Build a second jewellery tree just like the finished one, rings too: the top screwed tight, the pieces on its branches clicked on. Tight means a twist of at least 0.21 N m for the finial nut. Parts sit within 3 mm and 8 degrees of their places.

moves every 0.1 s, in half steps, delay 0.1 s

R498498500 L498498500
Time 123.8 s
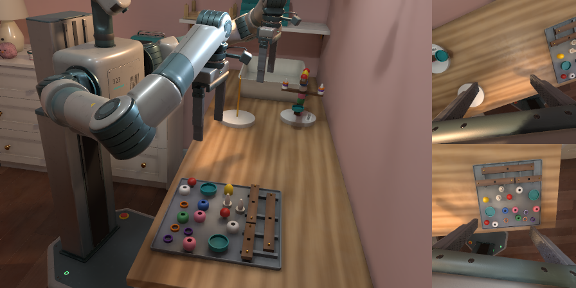C528 R503608471500600500462500408128e460578408 L553599566500600500462500408128e539569641

R498494500 L498494500
R498480500e502484500 L498480500e502484498
R498462500e502466500 L498462500e502464498
R496442501e502448500 L496442501e501446496
R496432501e502442502 L496432501e501440494
R496432501e502442502 L496432501e501442494
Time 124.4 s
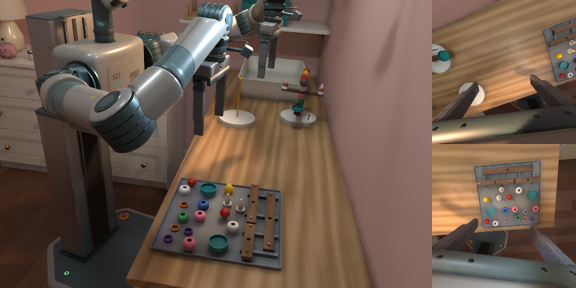C528 R503601471500600500462500408128e460570409 L553592566500600500462500408128e539562641

R498438500e502444502 L498436498e501444494
R498444500e502448500 L498444498e501448496
R498454500e500454498 L498454498e502452498
R498468498e500468498 L498468500e502466500
R498486498
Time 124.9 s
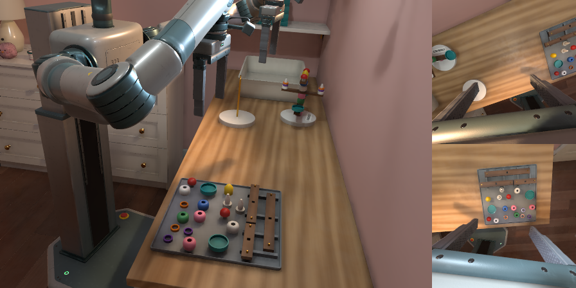C528 R503590471500600500462500408128e460561409 L553581566500600500462500408128e539552640

hold
L498498500
hold
hold
hold
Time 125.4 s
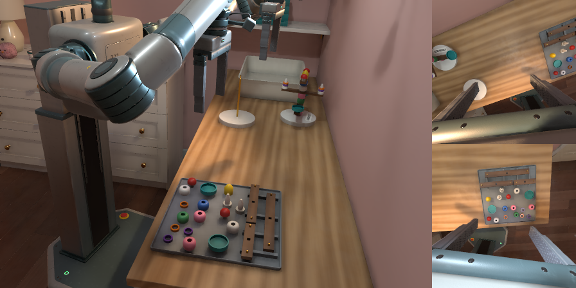C528 R503589471500600500462500408128e460559408 L553579566500600500462500408128e539550641

B499496502
B496487507
R496498499 B493474513
B490461519
B488451524
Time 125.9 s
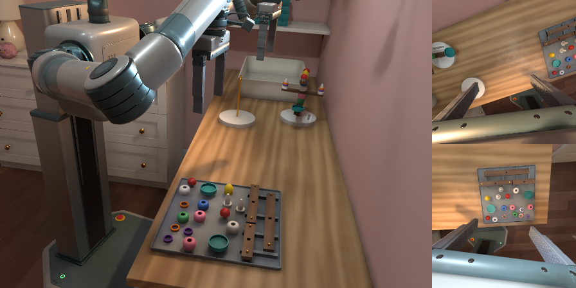C528 R501588467500600500465500406128e459559402 L547580564499600500465499406128e530550637

B486443528
B485438531
B484435533
B484435533
B485438532
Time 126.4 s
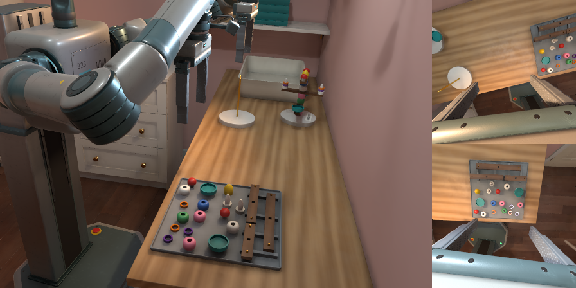C528 R491588451500600500475500403128e457559383 L526579553500600500475500403128e502550624

B486443529
B488451524
B490461519
B493473514
B496486508
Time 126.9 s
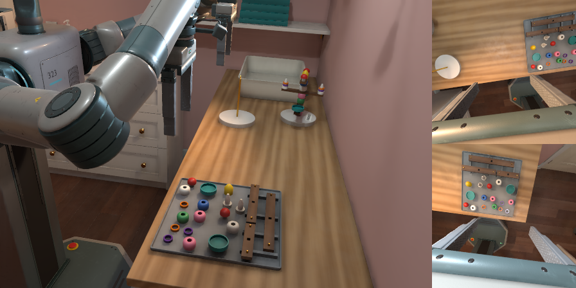C528 R485589438500600501483501401128e457559368 L512579542500600500483500401128e482550612

hold
hold
hold
hold
hold
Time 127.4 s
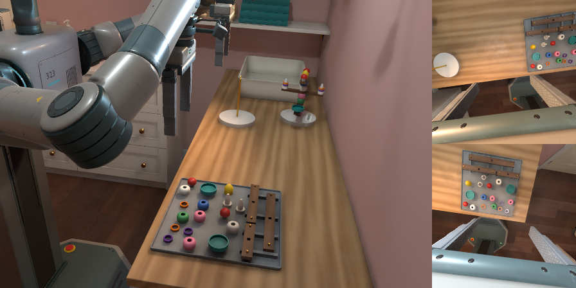C528 R485588439500600500484500401128e457559368 L512580543500600500484500401128e481550612

R483508483e483496481 L493500485500496502500e503490491
R470518468e458488458 L493510473501494504500e502476486
R448534442e423478428 L489530449501486508500e504460473
R430544421e395474408 L485548425502482510500e508456462
R419552406e374476400 L480566408502476512500e522472448
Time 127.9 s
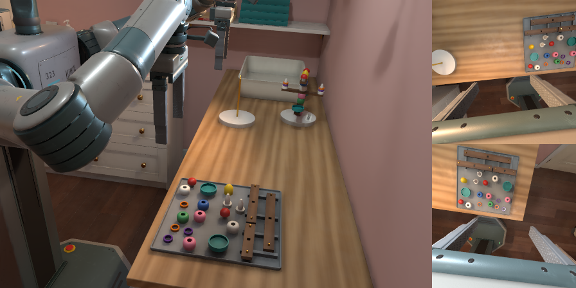C528 R478593431500600500484500401128e446555358 L510584536496600501490500400128e481544609

R414554401e372500404 L481576400500474512500e534496437
R413556403e376526411 L481584398498474514500e543518432
R413556403e377548419 L483588399498474514460
R413556405e374556426 L481590400498474514460
R413556403e367556435 L481588400498474512460
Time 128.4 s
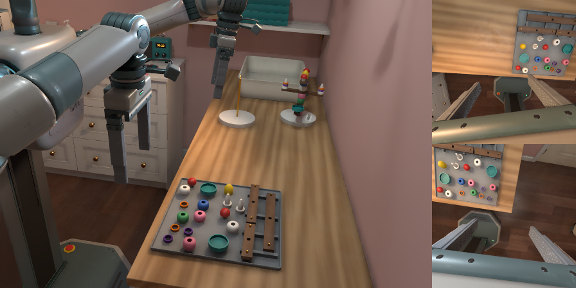C528 R461605410500600500484500401128e419560339 L507601515486599500509501400088e489546595

R413556403e359554443 L479588400496474513460
R413556403 L481588402496474513467
R415556407 L481590402494474513500
R420552412 L483590401494474513500
R433542428 L483590401494476513500
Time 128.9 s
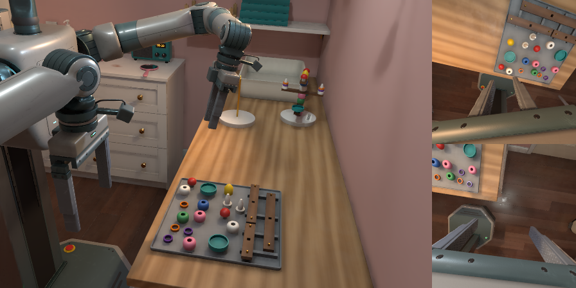C528 R443618389500600501484501401128e387571329 L503620493476597494528501404044e497556580

R451530447 L484590403494476511500
R471516470 L484590403494474511500e521560432
L484592403492474512500e517564434
L486592403492474512500e515566431
L486592403492476512500e511570433
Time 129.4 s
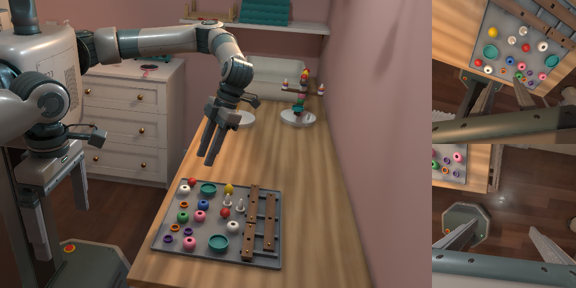C528 R436622382500600500484500401128e374575328 L500640472469594486545501411044e502569565

L484590407491476510500
L486588415493478509500
L489572435493482507500
L492554455494488503500
L496530476496494501500
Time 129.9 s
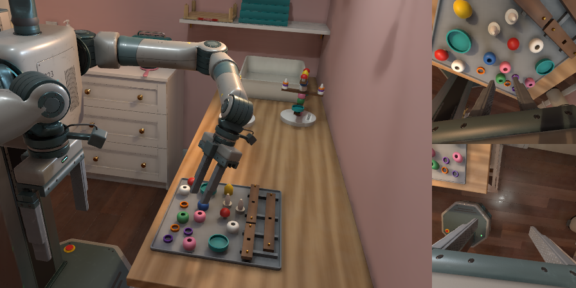C528 R436622382500600500484500401128e374574328 L498657455465591477557501418044e503582553

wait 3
L498498502
hold
L499498504
R497496505 L497496507
hold
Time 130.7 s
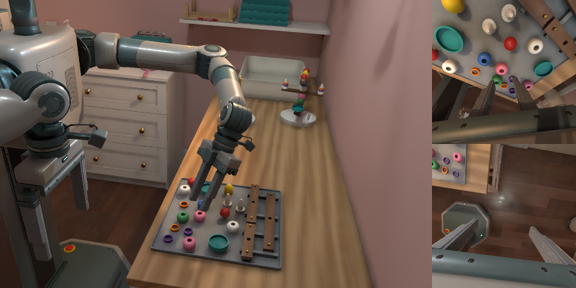C528 R436622382500600500484500401128e374574328 L498659454466591476558501419044e503584553

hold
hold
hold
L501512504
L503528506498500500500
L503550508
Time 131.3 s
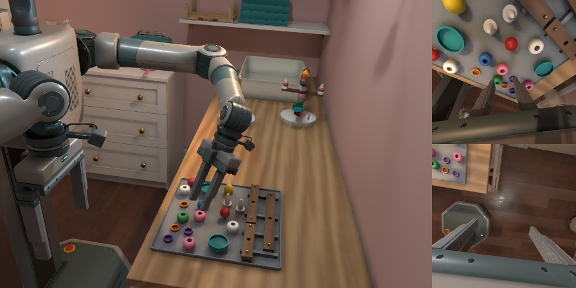C528 R436622382500600500484500401128e374574328 L498661455465591476558500419044e503585553

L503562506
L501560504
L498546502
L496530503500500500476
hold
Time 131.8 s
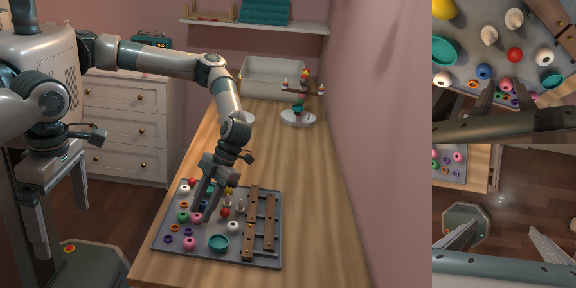C528 R436622382500600500484500401128e374574328 L498672455465590475558500419037e502592553

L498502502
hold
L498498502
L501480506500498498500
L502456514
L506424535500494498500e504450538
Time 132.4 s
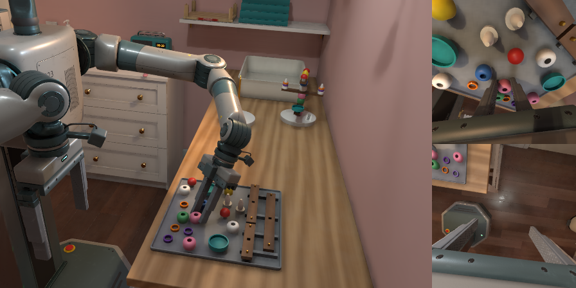C528 R436622382500600500484500401128e374574328 L498671456466591475558500419032e502590554

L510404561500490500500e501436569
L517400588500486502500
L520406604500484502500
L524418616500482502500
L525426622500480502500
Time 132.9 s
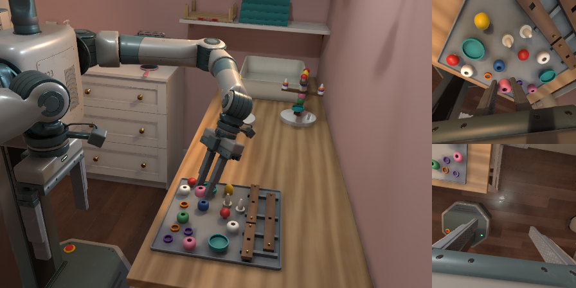C528 R436622382500600500484500401128e374574328 L502652470469591472565499424032e501578574

L523434626500480502500e467460619
L524438628500480502500
L524444630502480500500
L526448631502478500500
L527452633502478500500
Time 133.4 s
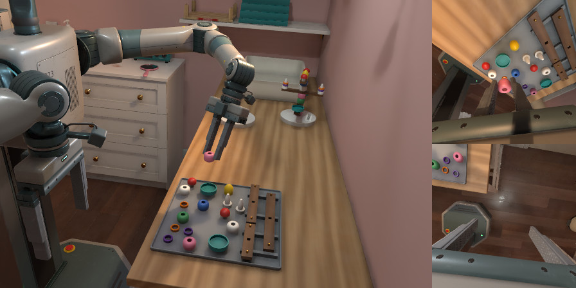C528 R436622382500600500484500401128e374574328 L507640494472590468575499434032e494572595

L527454635500478502500e439484606
L527456635500478502500e435482598
L529456635500478500500
L527460635500478500500
L527462635500478500500
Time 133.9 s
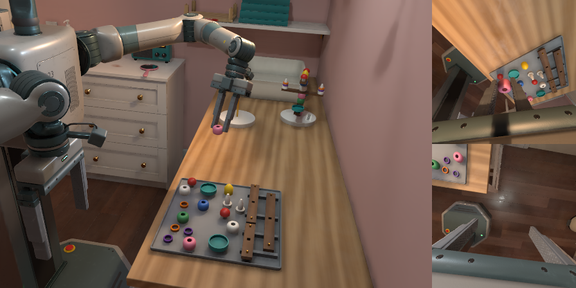C528 R436622382500600500484500401128e374575328 L513630525478590463586499449032e478568622

L527466637502478500500
L529466637502478500500e434496566
L529468637502478500500e439494557
L527468637500478502500
L527472637500478502500
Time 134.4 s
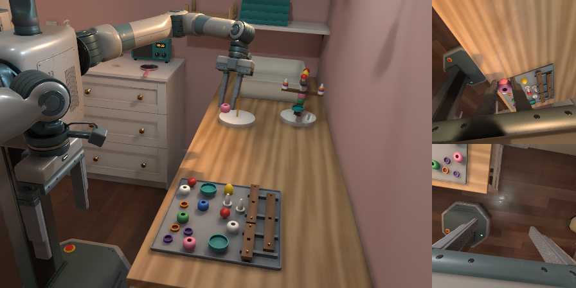C528 R436622383500600500484500401128e374574328 L520623554485590460593499463032e463567636

L527472637500478500500
L530474639502478500500
L530476639502476500500
L530476639502476500500e465496522
L528478639502476500500
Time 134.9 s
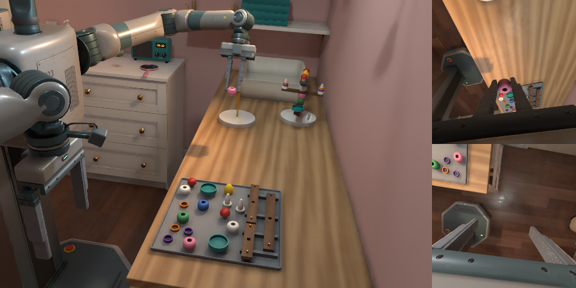C528 R436622383500600500484500401128e374574328 L526617583491590458598500479032e453569644

L528480639502478500500
L528482639502478500500
L530486639502478500500
L530490639502476500500
L529496637502476500500
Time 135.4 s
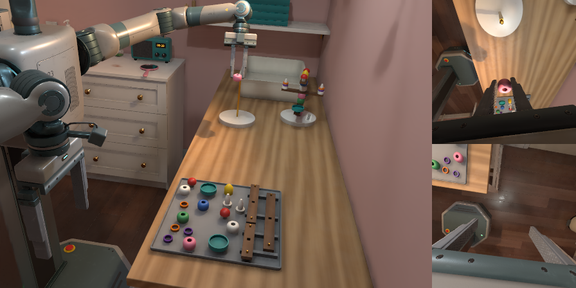C528 R436622383500600500484500401128e374574328 L532614613498590457600500496032e450569645

L528502629504478499500e520490486
L522512604504482499500
L516518572504488499500
L508516537
L503508516
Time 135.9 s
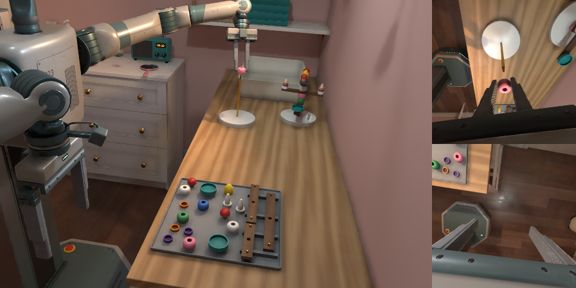C528 R436622383500600500484500401128e374574328 L537615635504590457600500509032e453568643

hold
hold
hold
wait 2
L497498496
L497496494
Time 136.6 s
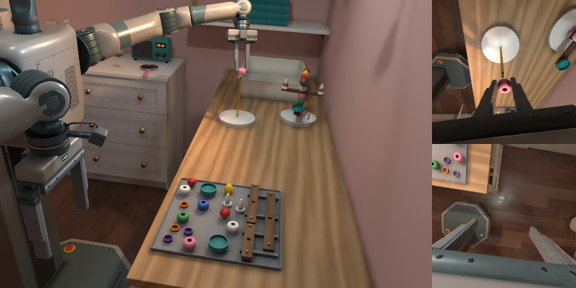C528 R436622383500600500484500401128e374574328 L538616637504591458600500509032e453568643

hold
L497496496
hold
hold
L497500507510500500500
L496500513522500500500
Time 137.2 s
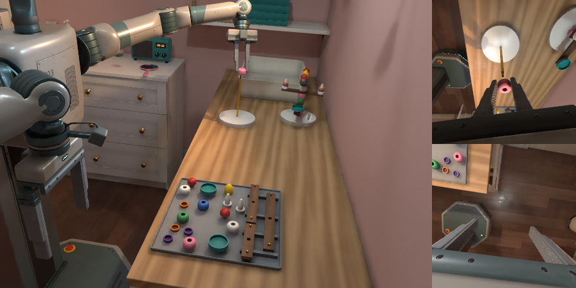C528 R436622383500600500484500401128e374574328 L537616636504591459600500510032e453568644

L495504517531500501500
L494506515529500501500
L494516511520500501500
L495526507
L496538503
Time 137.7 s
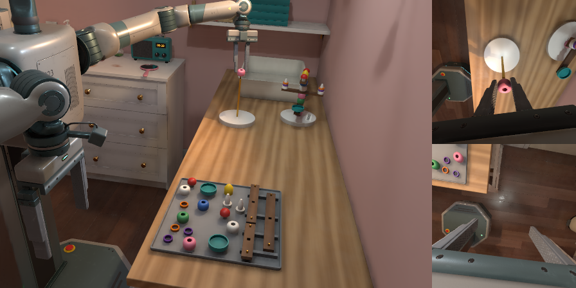C528 R436622383500600500484500401128e374574328 L537619639503597475600499509032e451567645

L498548500
L498566500
L498588500
L498604500
L498616498
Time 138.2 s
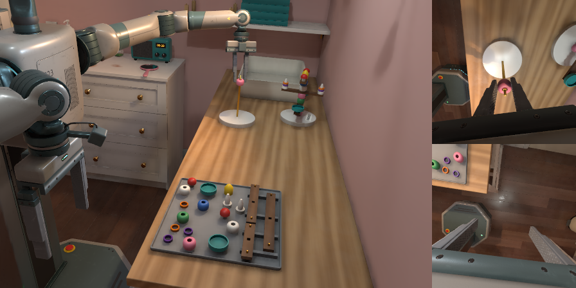C528 R436622383500600500484500401128e374574328 L537634639503597475600499510032e450572646

L498614498500500500500e506530497
L498612498
L498608498
L498602498
L498584498
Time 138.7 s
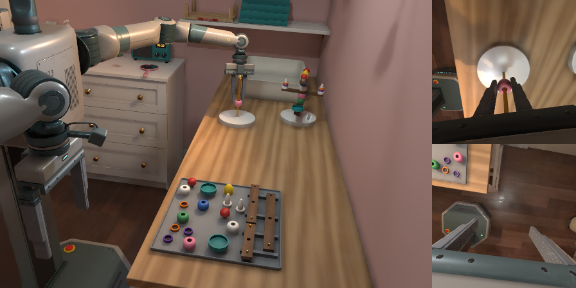C528 R436622383500600500484500401128e374574328 L537658639502597475600500509032e452579645

L498560498
L498532498
hold
hold
hold
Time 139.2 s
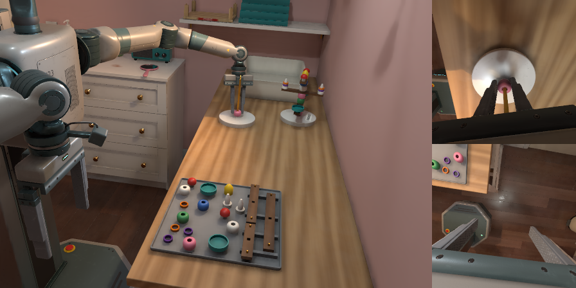C528 R436622383500600500484500401128e374574328 L537667639503597476600499510032e452582644

L498496500500500500514
L498496500500500500513
hold
hold
L498494498
L498478498
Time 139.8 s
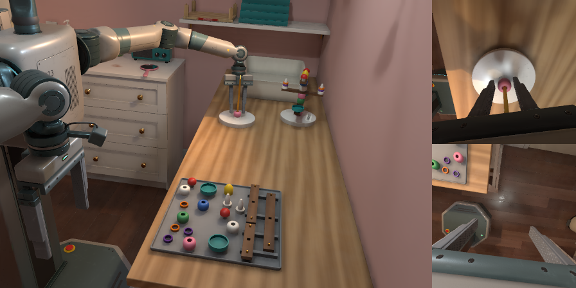C528 R436622383500600500484500401128e374574328 L537666639503597475600500509045e453582644

L498454498
L498428498
L499412494500498500500
L505412469498496500500
L512424439498492500500
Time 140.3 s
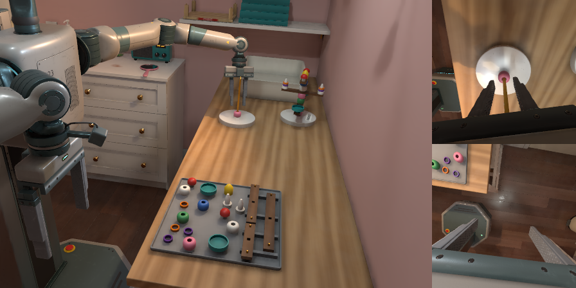C528 R436622383500600500484500401128e374574328 L537653638503597475599499511045e451578646

L519442406498486500500e509476492
L521458383498482500500e516476489
L520470369496480501500
L519478361496480499500
L517484359494480499500
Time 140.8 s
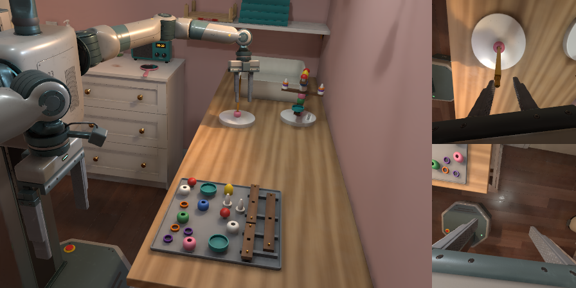C528 R436622383500600500484500401128e374575328 L542644615506597475597500523045e453574644

L517488359496480499500
L515494360494480499500
L513496360496478499500
L509498361495478497500e541492469
L507498359495478497500e545488464
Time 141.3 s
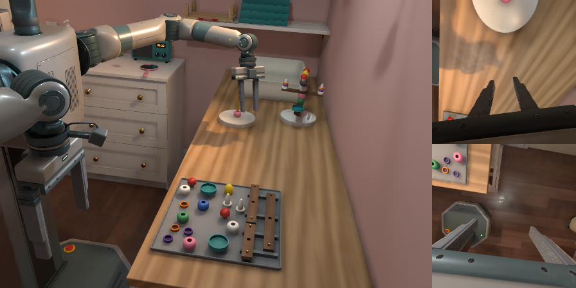C528 R436622383500600500484500401128e374575328 L545643585511596474593500538045e460573639

L505500359493480497500
L503504360494480499500
L499506362496480499500
L497506361496478499500
L493506361495478497500e555490442
